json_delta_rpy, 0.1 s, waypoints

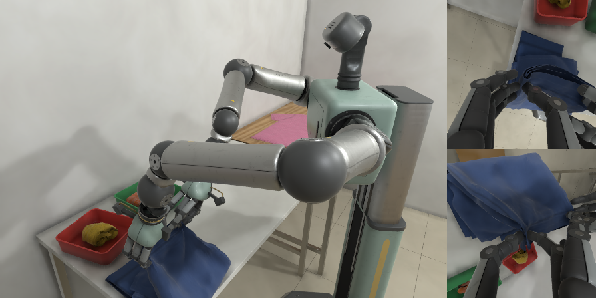R 526 235 205, 39 30 -87, 44 77 46, 1, tips 0 -4 144, 23 86 142, 0 15 146, -23 77 145. L 598 364 205, 27 -21 -94, -34 -93 11, 2, tips 0 10 145, 23 -15 147, 0 -10 146, -23 -15 147. Base. Camera 347 950 764, 8 -91 -41, -100 -8 0

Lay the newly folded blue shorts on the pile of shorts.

{"right": {"position": {"x": 50.3, "y": -28.1, "z": -50.8}, "rotation": {"roll": -0.6, "pitch": 0.2, "yaw": -0.1}, "grip": 0.00, "thumb": {"thumb_x": 0.0, "thumb_y": 21.6, "thumb_z": -13.7}, "index": {"index_x": 0.0, "index_y": 1.6, "index_z": -1.1}, "middle": {"middle_x": 0.0, "middle_y": -36.2, "middle_z": -21.2}, "ring": {"ring_x": 0.0, "ring_y": 0.8, "ring_z": -0.4}}, "left": {"position": {"x": 50.3, "y": -28.5, "z": -50.6}, "rotation": {"roll": 0.0, "pitch": 0.1, "yaw": -0.6}, "thumb": {"thumb_x": 0.0, "thumb_y": -5.7, "thumb_z": -2.2}, "index": {"index_x": 0.0, "index_y": 0.3, "index_z": -0.1}, "middle": {"middle_x": 0.0, "middle_y": 7.4, "middle_z": -3.0}, "ring": {"ring_x": 0.0, "ring_y": 0.1, "ring_z": 0.0}}, "base": {"forward": 0.0, "left": 0.1, "turn_left": 0.0}}
